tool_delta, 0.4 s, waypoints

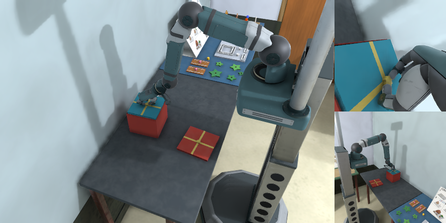R -154 1059 1106, -9 94 33, -100 -7 -6, 6, tips 18 31 107, 18 59 109, 6 44 63. Base. Camera 1213, -3 71 70, 100 4 0

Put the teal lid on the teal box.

R503500508499499500494t500503498i501494497m500500500 B500500500
